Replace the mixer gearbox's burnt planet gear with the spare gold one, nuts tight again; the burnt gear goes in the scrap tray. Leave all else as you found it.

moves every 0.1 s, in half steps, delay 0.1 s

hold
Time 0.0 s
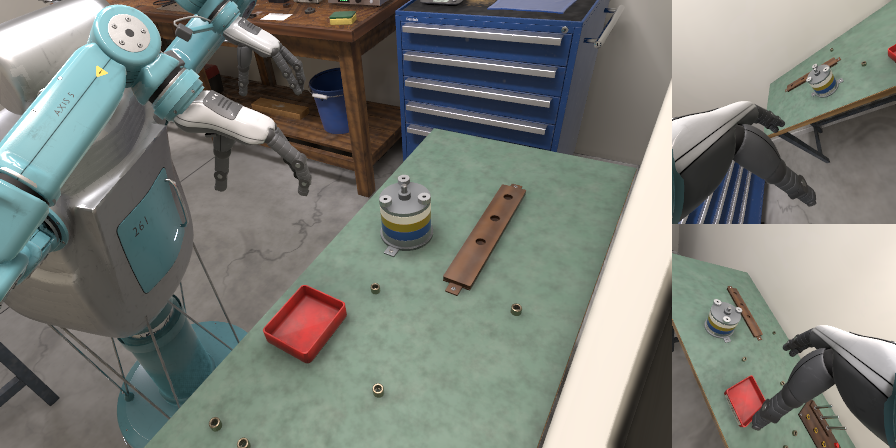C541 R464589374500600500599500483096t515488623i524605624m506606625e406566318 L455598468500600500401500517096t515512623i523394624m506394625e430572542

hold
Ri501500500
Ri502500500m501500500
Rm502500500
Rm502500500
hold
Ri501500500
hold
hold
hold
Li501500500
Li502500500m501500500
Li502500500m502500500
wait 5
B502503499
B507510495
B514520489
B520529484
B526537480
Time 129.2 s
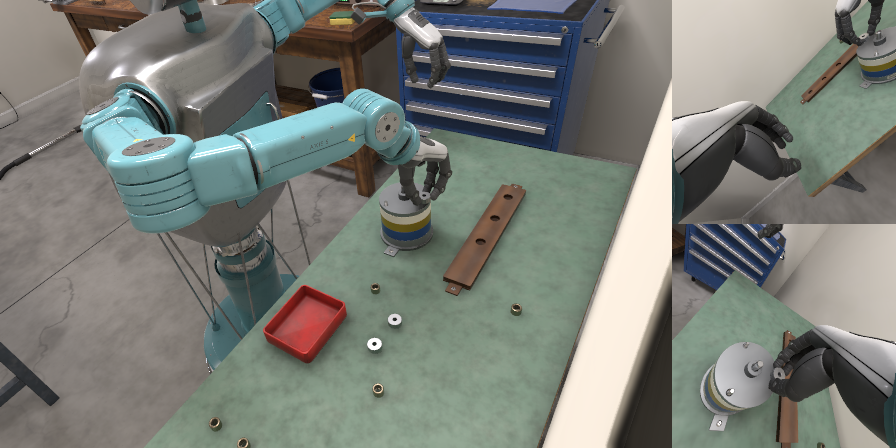C541 R522627406500600500578500562015t516532624i524561625m506561625e442572355 L534612487500600500421500561027t515474625i523432626m506432626e507574574

R501502499500396500500
R501502499500388500500
R500500500499388499500t500509497i499495498m500496498
R500498500499424499500t500503499i500498499m500498499
R500496500499474499500t500499500i500501500m500501500
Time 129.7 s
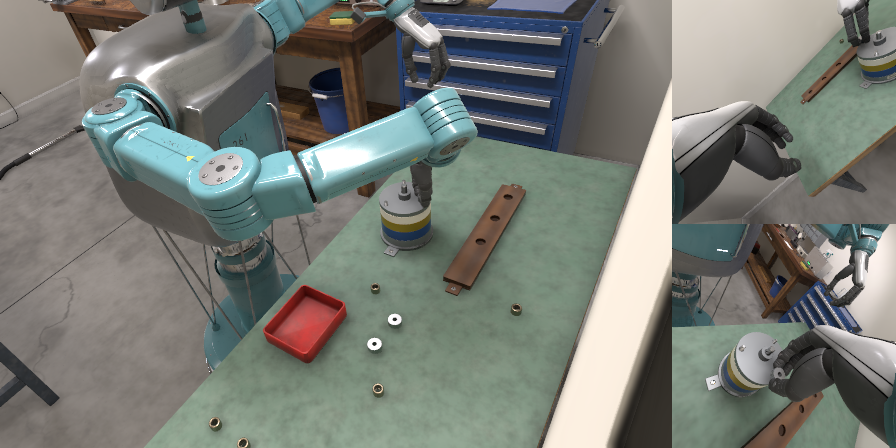C541 R522627406500600500497500600015t516531624i524561625m506561625e457587366 L534612487500600500421500561027t515474625i523432626m506432626e507574574

R499488499499538499500i500502500
R499480499497588500500t500499500i500502500m500502500e438482434
R499480499500608500500t500498500i500503500m500503500e425470431
R500486500501608499500i500503500m500504500e433460446
R499494501501602499500t500498500i500503500e448452465
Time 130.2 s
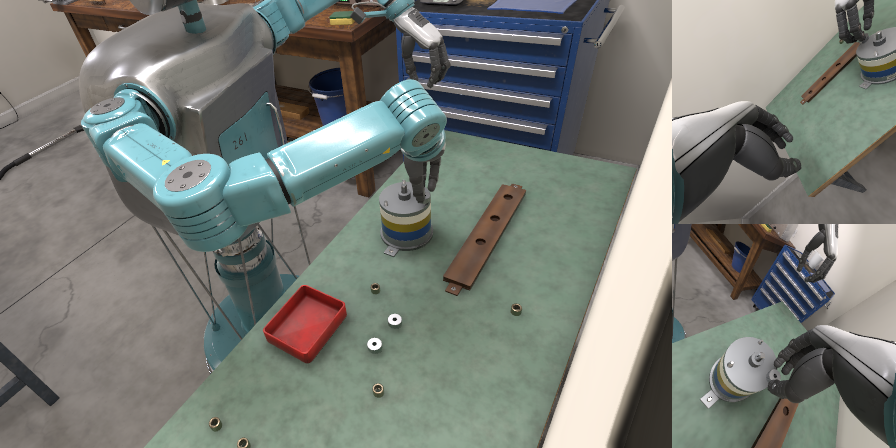C541 R522624406499600499549501587021t516529624i524565625m506564625e450583359 L534612487500600500421500561027t515474625i523432626m506432626e507574574

R499498501501594499500t500498500m500502500
R499498501501592499500
R499500501501592499500e496452507
R500500500503592500500
R501498501501596501500e532462534
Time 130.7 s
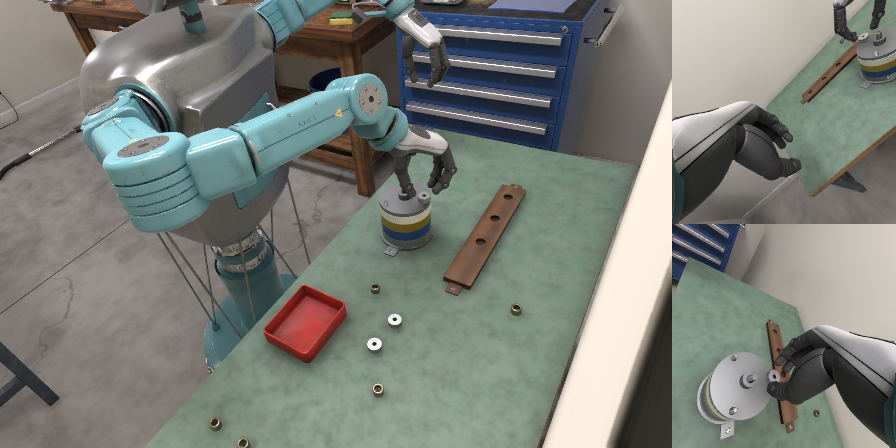C541 R522624406500600500598500520025t515527624i524567625m506567625e442571355 L534612487500600500421500561027t515474625i523432626m506432626e507574574

R501500501500608500500
R501498501499616499500e563470564
R501500501500620500500e570476578
R501500501500620500500
R501500501500620500500e566498588
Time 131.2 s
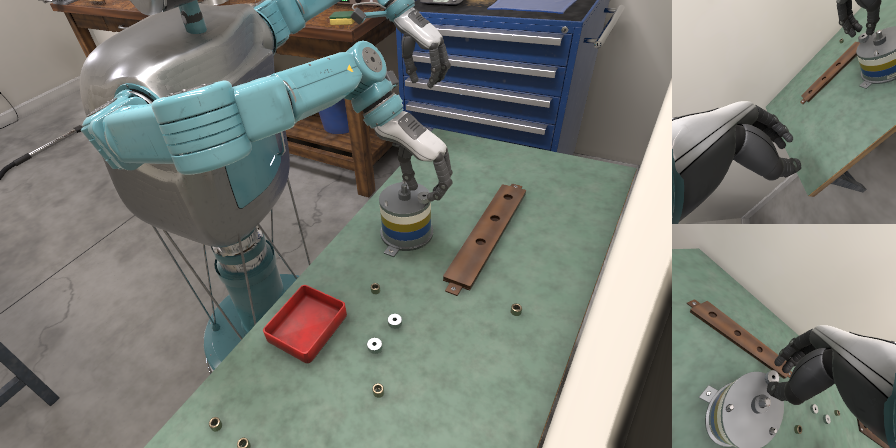C541 R522624406500600501570500428025t515527624i524567625m506567625e454563368 L534612487500600500421500561027t515474625i523432626m506432626e507574574

R500502503499620501500
R500502503499618501500e552502595
R499506501500618500500e541494595
R501512501500618500500
R501518501500596500500t500504500i499496500m500495500
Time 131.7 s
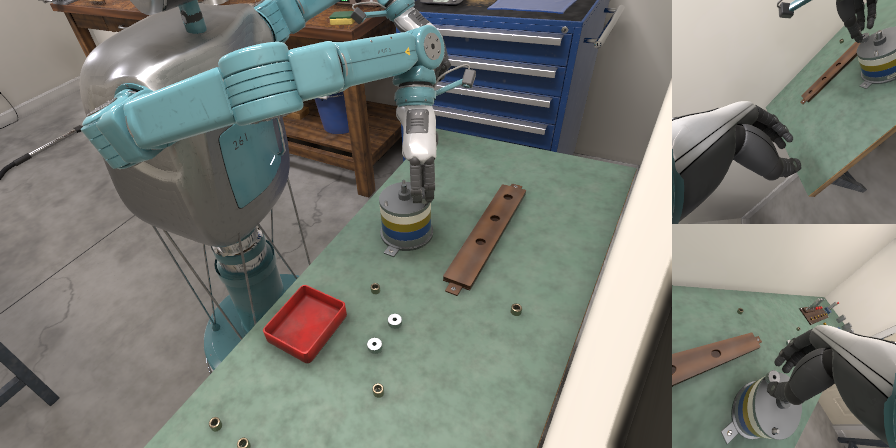C541 R523624407501600500470500405025t515527624i524567625m506567625e469563392 L534612487500600500421500561027t515474625i523432626m506432626e507574574

R500520500500550500500
R500512497500516500500t500504500i500496500m500495500
Rt500503500i500496500m500499500
Rt500499500i500496500m500501500
Rt500501500i499500500m500498500
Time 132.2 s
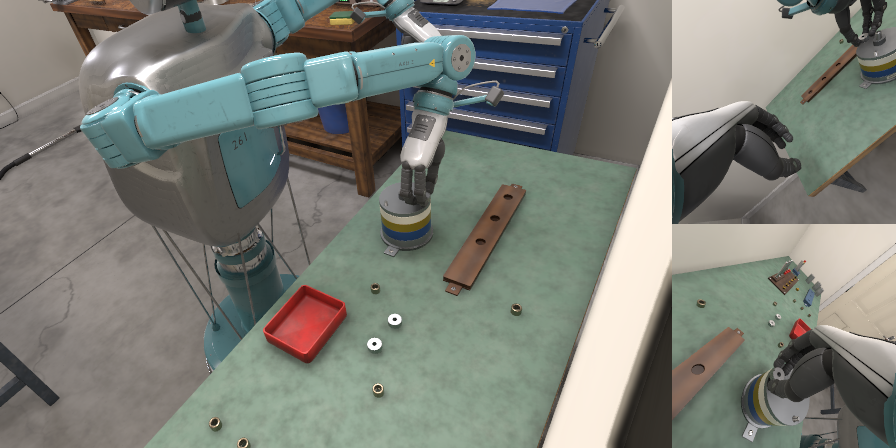C541 R522627407500600500439500420018t516530624i524563625m506563626e473570399 L534612487500600500421500561027t515474625i523432626m506432626e507574574

Rt500506498i499498499m500496498
R500502500500494500500i500499499
R501500501499456499500t500506498i500498499
R500500500499412499500t500507498i500497499m500497499e470446455
R499500499500388500500t500507498i499496499m500496499
R499500499501382501500t500509498m500495499
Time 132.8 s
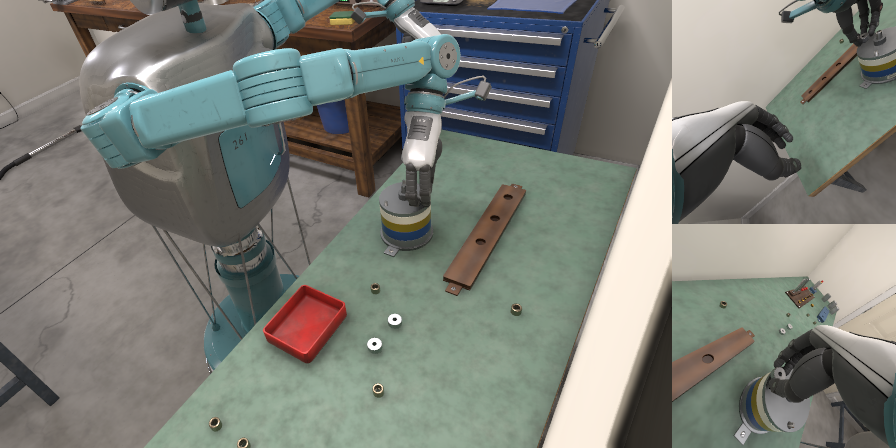C541 R523628407501600500467500405016t516532623i524563625m506562625e470565395 L534612487500600500421500561027t515474625i523432626m506432626e507574574

R500500500501382501500t500510498i499495499
R500500500500382500500t500511497m500495498
R500500500500382500500t500512497m500494498
R499500499501382501500e433504413
R499500499501382501500i499495498
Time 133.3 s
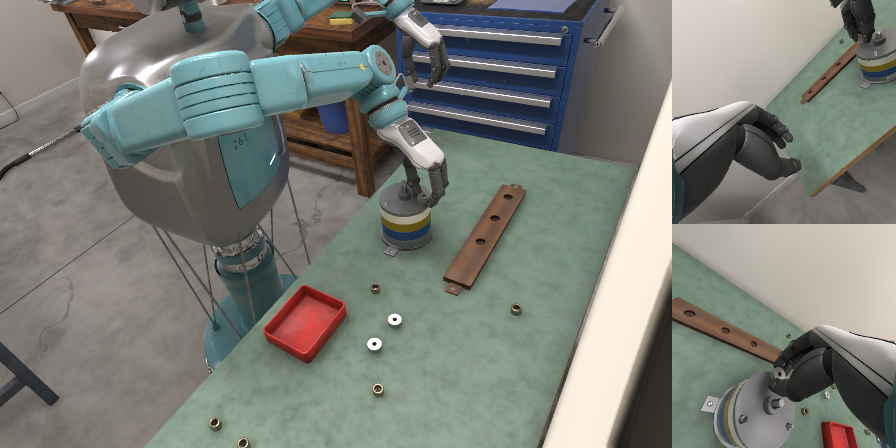C541 R522628407500600500568500427015t516532624i523562625m506561625e457559374 L534612487500600500421500561027t515474625i523432626m506432626e506574574

R500500500500384500500e436522430
R500500500501396499500
R500500500503410500500
R500500500501416501500
R500500500500418500500
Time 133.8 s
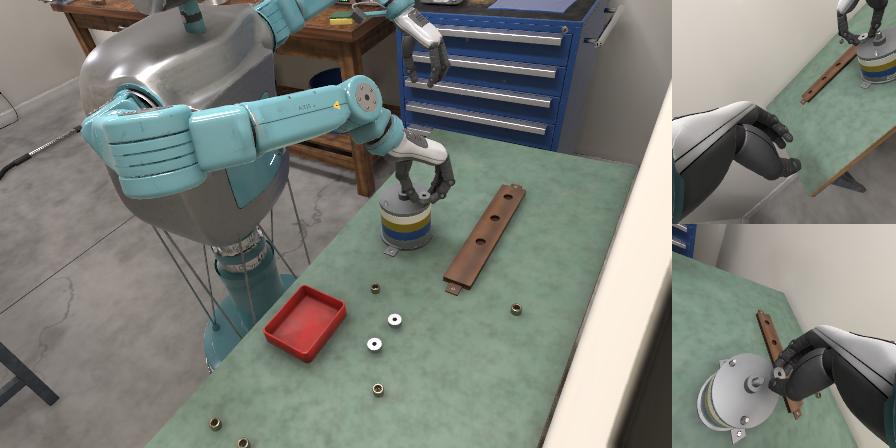C541 R522627406500600500599500515015t516532624i523562625m506561625e443564357 L534612487500600500421500561027t515474625i523432626m506432626e507574574

R500500500499420499500e505554488
R501500501499418499500e520582496
R500500500500408500500e536596511
R501500499500398500500
R501502499500390500500
